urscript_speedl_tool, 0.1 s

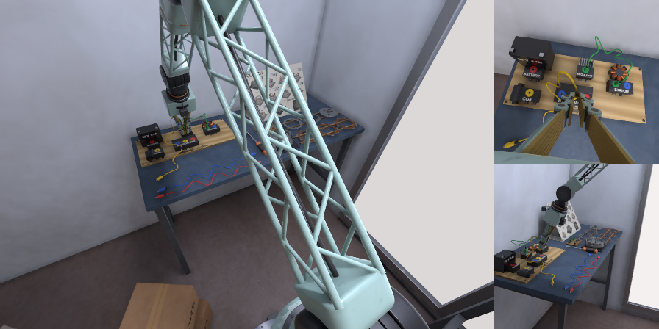R -317 616 922, -15 93 33, 88 -2 47, 10. Base. Camera 744, 0 68 73, 100 0 0

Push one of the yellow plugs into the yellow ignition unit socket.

speedl(in_tool([-0.005, -0.010, 0.037, -0.01, 0.03, 0.05]), a=5)
rq_move(255)
set_base([0.000, 0.000, 0.00])
